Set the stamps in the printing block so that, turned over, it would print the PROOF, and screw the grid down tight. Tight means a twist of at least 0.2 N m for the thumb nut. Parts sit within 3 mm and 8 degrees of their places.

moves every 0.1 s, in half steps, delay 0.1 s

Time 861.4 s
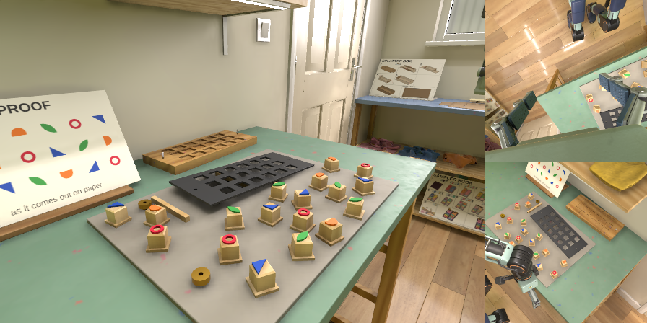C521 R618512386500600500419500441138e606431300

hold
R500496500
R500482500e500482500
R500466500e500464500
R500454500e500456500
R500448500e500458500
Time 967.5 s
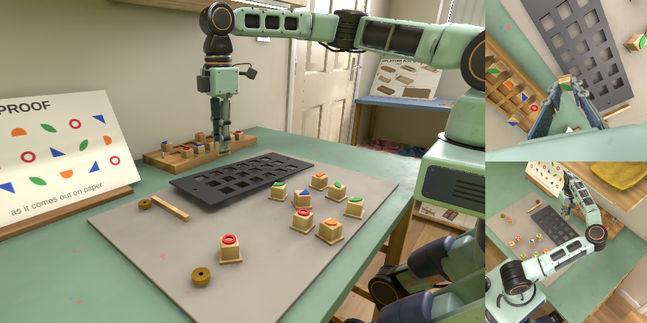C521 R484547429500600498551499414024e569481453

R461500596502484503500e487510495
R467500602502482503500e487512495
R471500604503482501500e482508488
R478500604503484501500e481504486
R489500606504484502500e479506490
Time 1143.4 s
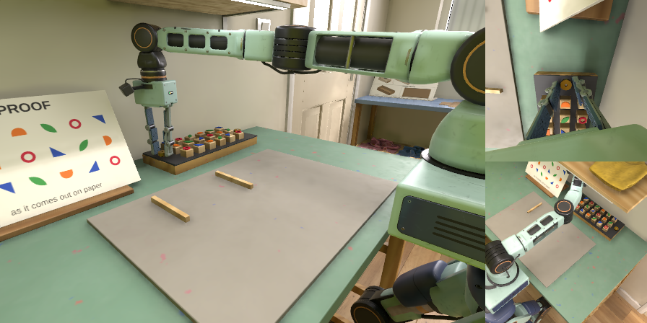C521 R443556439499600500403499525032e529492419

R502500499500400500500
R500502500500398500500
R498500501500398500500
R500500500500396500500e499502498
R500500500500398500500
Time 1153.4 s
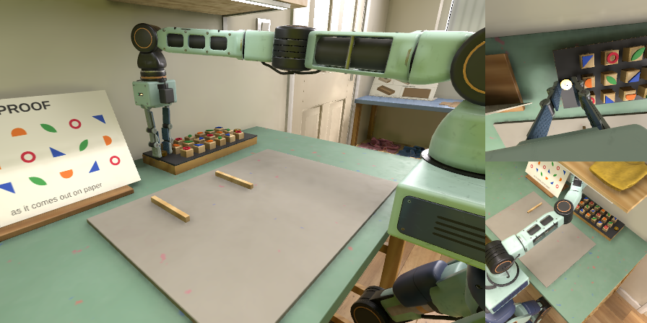C521 R443556439500600499554501584025e529493418

hold
hold
R500500500498512501500
R500500500498538501500
R499500498500564500500e500506500
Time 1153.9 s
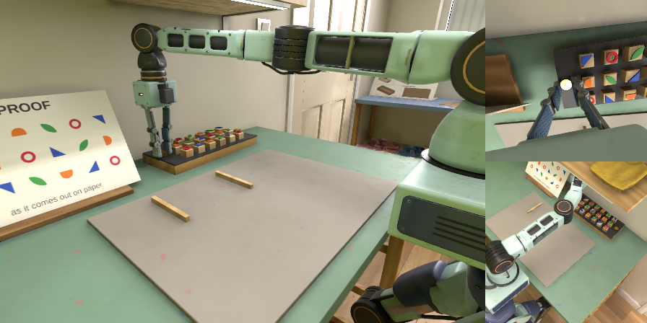C521 R443556439500600499560501580024e529492418

R499500498500586500500
R500500500500598500500
R500500500500600500500e503500501
R500500500500602500500
R500500500500602500500
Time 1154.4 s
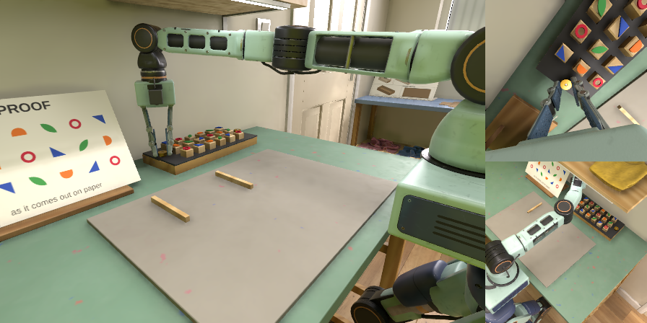C521 R443556439500600499600500507024e529493418

R500500500500602500500e503502501
R500500500500604500500
R500500500500604500500e503502501
R500500500500602500500
R500500500500602500500e503500501
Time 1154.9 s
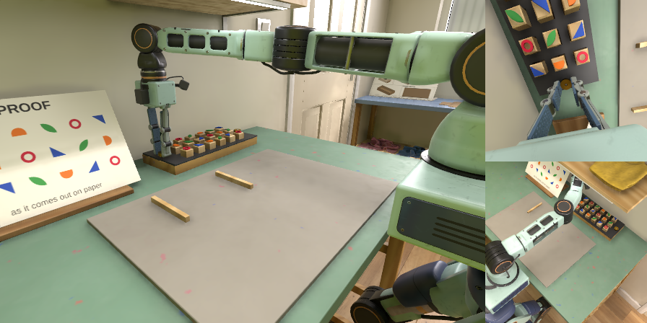C521 R443556439499600499562500421024e529493418

R502500499500602500500
R502500499500604500500e502504503
R502500499500602500500
R502498499500602500500
R502498499500602500500e501504502
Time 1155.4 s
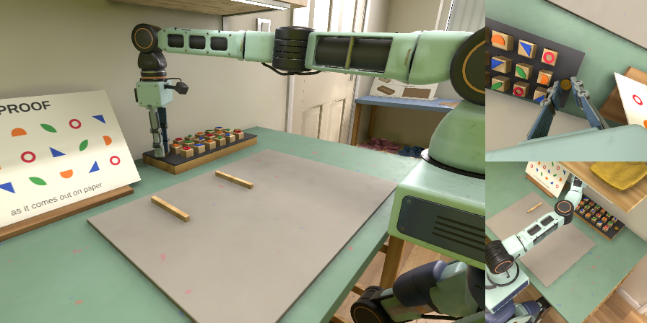C521 R443556439499600499470499405024e529492419

R502498499500602500500
R501498497499604498500
R501498497497602499500
R501498497500600500500e503500501
R501498497500602500500
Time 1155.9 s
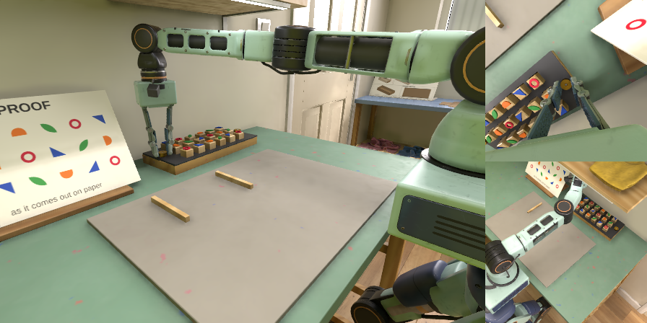C521 R443556439500600499404499471024e529493419

R501498497498602501500
R501498497498592501500e502500503
R499498498500566500500
R499498498500536500500
R499498498500516500500
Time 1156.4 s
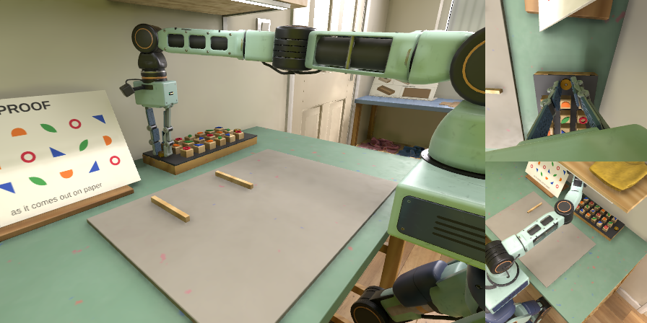C521 R443556439500600500411500546024e529492419

hold
hold
R499498498500500500510
R499498498498500501507
hold
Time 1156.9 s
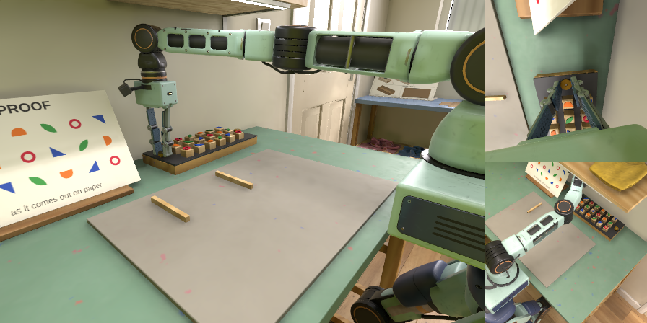C521 R443556439499600499413500550031e529492419

hold
R500502500502490499500
R500500500502464499500
R500500500500436500500e503506501
R501500502500414500500
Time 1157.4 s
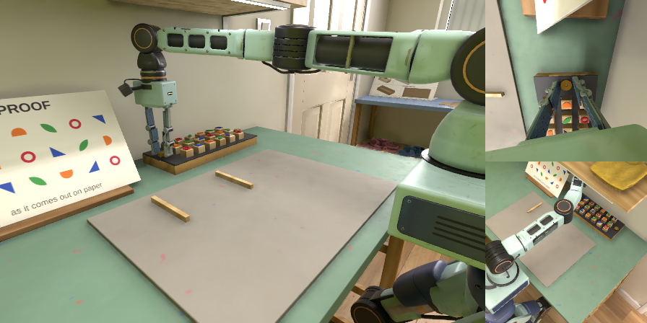C521 R443556439499600500406500533031e529493419

R501502502500402500500
R500498500500402500500e500504500
R502500499500398500500
R500502500500400500500
R500500500500398500500
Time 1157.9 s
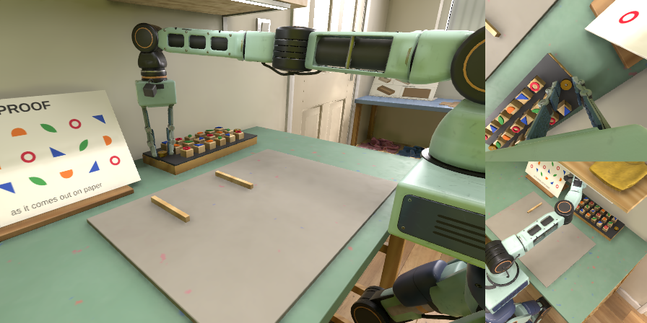C521 R443556439499600499416499445031e529493419

R499498498500398500500e499504498
R500500500500398500500
R500502500500400500500
R500500500501400502500e499500503
R500498500501400502500
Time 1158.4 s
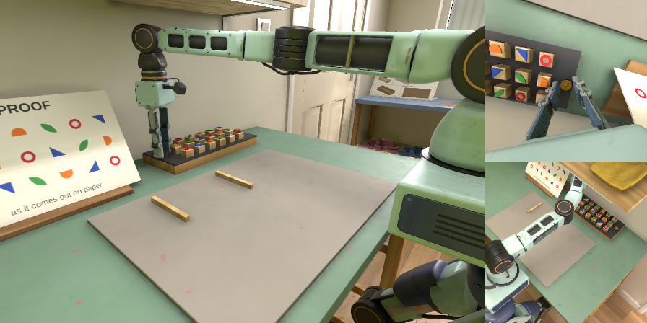C521 R443556439499600499497499400031e529493419

R500500500500400500500
R498498501500398500500e495504496
R500500500500398500500
R500502500500400500500
R500500500503400501500
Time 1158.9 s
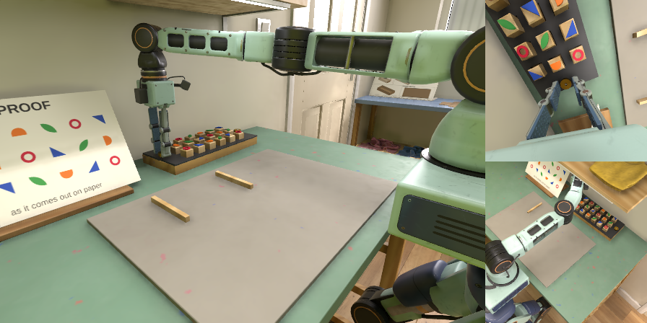C521 R443556439499600499580500440031e529493419

R500500500501398502500e502502503
R500500500500410500500
R500500500500436500500
R499498498500462500500
R501500502500484500500
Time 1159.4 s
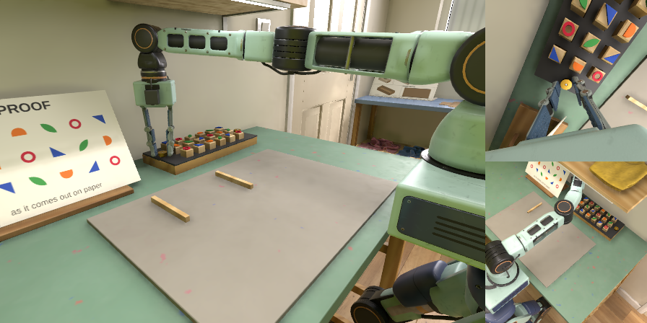C521 R443556439499600499599501513031e529493419

hold
R500500500
R500500500500500500482
hold
hold
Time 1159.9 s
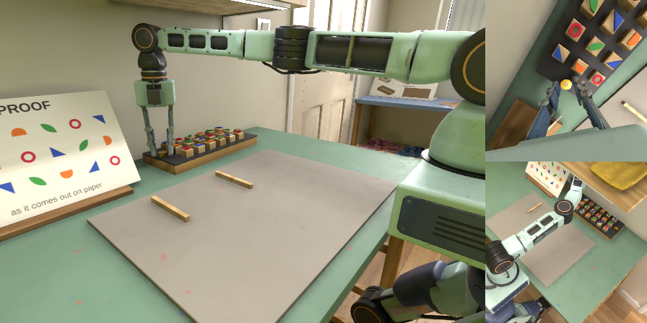C521 R443556439499600499599501517027e529493419

hold
hold
hold
R500500500500512500500
R500500500500538500500e503506501
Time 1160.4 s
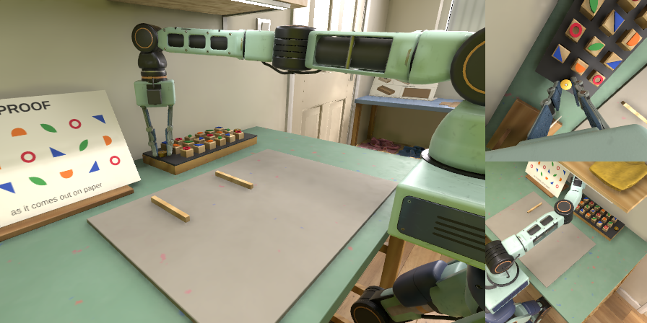C521 R443556439499600499599501516024e529492419

R500500500500566500500
R500500500500586500500
R500500500500598500500e498502501
R500500500500604500500
R500500500500602500500
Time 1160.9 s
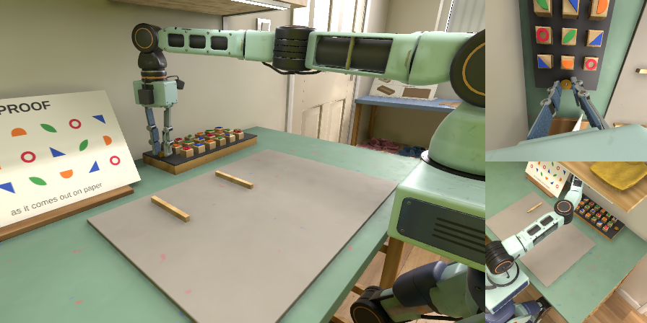C521 R443556439499600499584500446024e529493419

R500500500500604500500e497502499
R500500500500604500500
R500500500500604500500
R500500500500604500500e500498500
R500500500500604500500
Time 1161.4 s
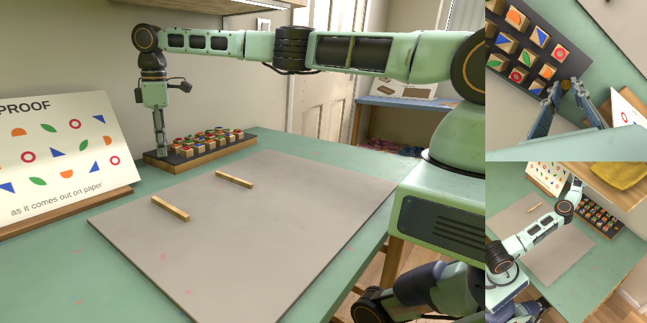C521 R443556439499600500503500400024e529493419

R500500500498604501500e501500502
R500500500498602501500
R500500500498594501500e499504503
R499500498498578501500
R499500498498562501500
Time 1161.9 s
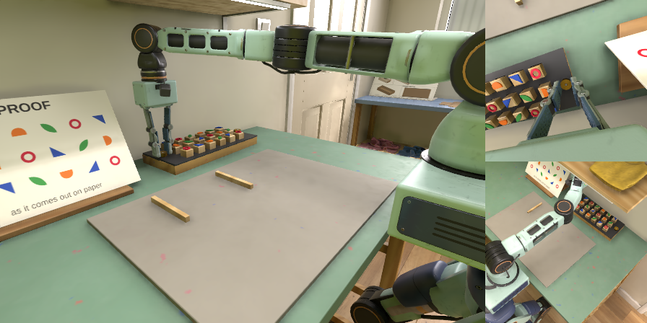C521 R443556439499600500422499438024e529493419

R499500498498556501500
R500500500500548500500
R500500500500534500500
R499498498500524500500e502504499
R499498498500520500500
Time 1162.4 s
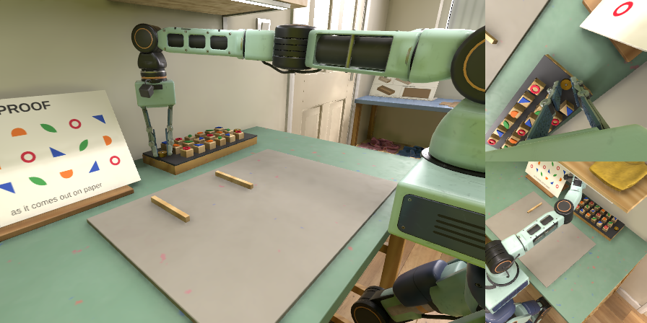C521 R443556439499600499403499476024e529493419

R500498500500518500500
R500498500498518501500
R500498500498522501500
R500498500500536500500
R500498500500550500500e498506501
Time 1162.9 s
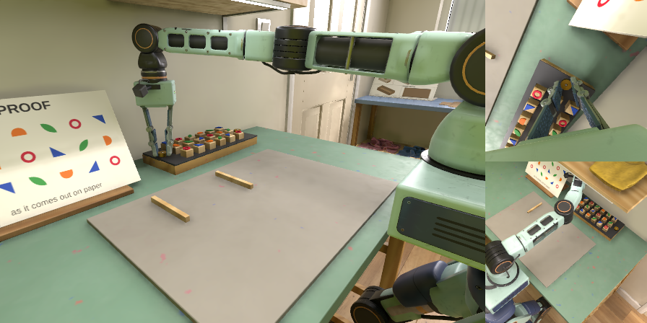C521 R443556439499600499400499496023e529492419

R500500500500492500500
hold
hold
hold
hold
R500500500500498500511
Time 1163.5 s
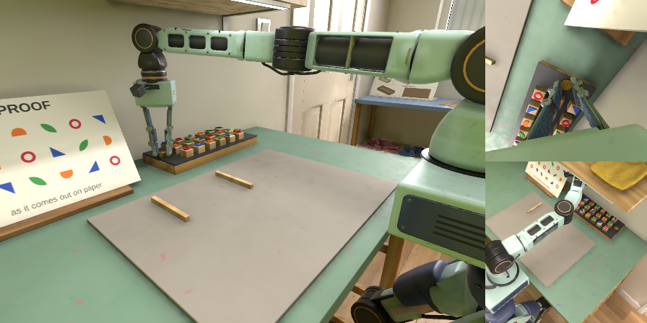C521 R443556439499600499400499498023e529493419

hold
hold
hold
R500498500
R500494500500498500500
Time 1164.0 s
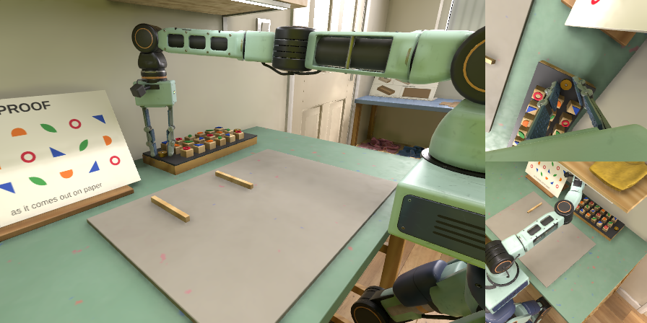C521 R443556439499600499400499497034e529493419

R500488500
R502484499
R506484494
R521490481
R538496467500500500536
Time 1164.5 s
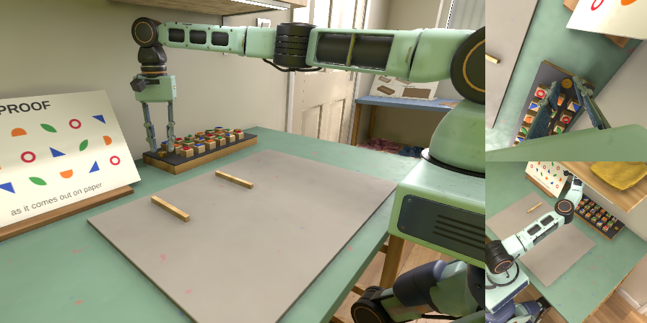C521 R445552437499600499400499496034e532491421

R555498453
R565498442
R568500437
R571500438e558500533
R570500439e552506527
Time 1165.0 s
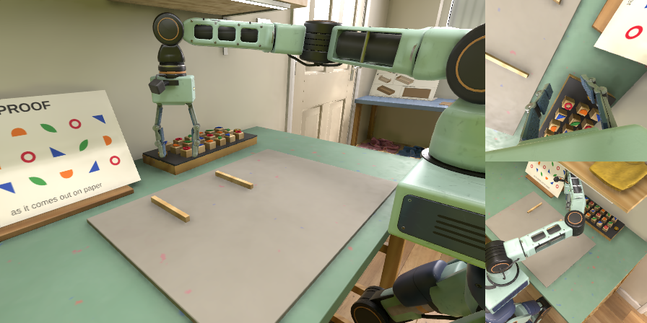C521 R462552422498600501400498496070e550489433

R570500436e549500522
R570500436e547496519
R570500436e539498515
R568494437e538496513
R570488436e533490509
